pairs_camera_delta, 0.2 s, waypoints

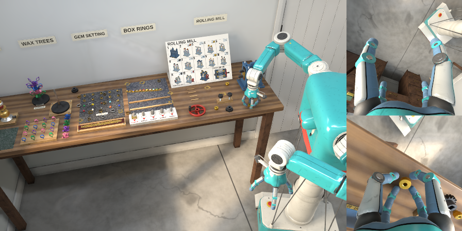R 468 -66 1886, 6 75 66, -100 0 10, 34, tips 0 -24 123, 24 0 123, 0 23 123, -24 0 123. L 374 285 1188, 4 74 67, 13 -67 74, 126, tips 0 73 123, 73 0 123, 0 -73 123, -73 0 123. Base. Camera 1252, -5 -74 -67

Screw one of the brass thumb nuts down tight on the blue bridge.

R: position x=-1 y=+1 z=+1 rotation rx=-0.3 ry=+0.0 rz=+0.5 grip=+1 thumb thumb_x=+0 thumb_y=+0 thumb_z=+0 index index_x=+0 index_y=+0 index_z=+0 middle middle_x=+0 middle_y=+0 middle_z=+0 ring ring_x=+0 ring_y=+0 ring_z=+0 | L: position x=+0 y=+1 z=+0 rotation rx=+0.2 ry=+0.3 rz=-0.4 | base forward=+0 left=+0 turn_left=+0.0
